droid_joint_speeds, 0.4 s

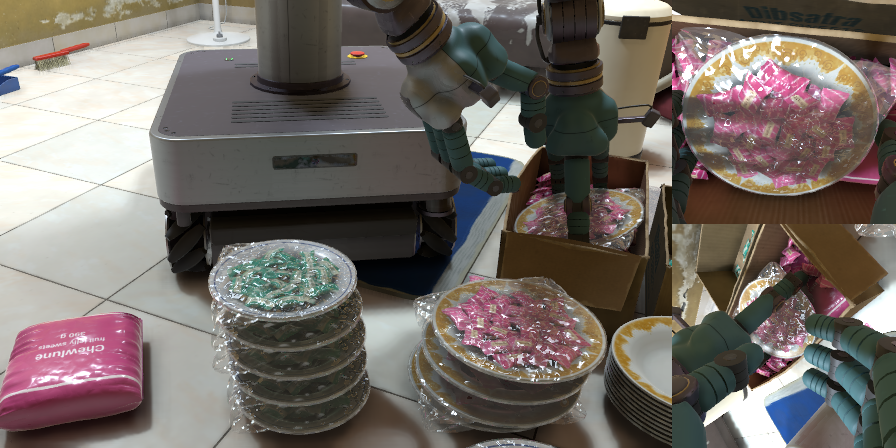R joints 9 115 13 72 63 9 4, 413 296 269, -11 66 -74, 13 -73 -67, 47, tips 0 -39 231, 37 36 235, 0 36 235, -37 36 235. L joints 17 116 -42 76 163 19 -5, 355 459 119, 4 20 -98, 90 -42 -5, 202, tips 0 120 232, 37 -118 233, 0 -126 230, -37 -121 232. Torso joints 7. Camera 1294 -86 626, -88 11 -46, 12 99 0

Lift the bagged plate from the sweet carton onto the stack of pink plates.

[0.00, 0.00, 0.00, 0.00, 0.00, 0.00, 0.00, 0.76, 0.000, 0.000, 0.000, 0.000, 0.000, 0.000, 0.000, 0.000, 0.000, 0.000, 0.000, 0.000, 0.00, 0.00, 0.00, 0.00, 0.00, 0.00, 0.00, 0.00, 0.000, -0.003, -0.001, 0.000, -0.004, -0.004, 0.000, 0.000, 0.000, 0.000, 0.000, 0.000, 0.000]
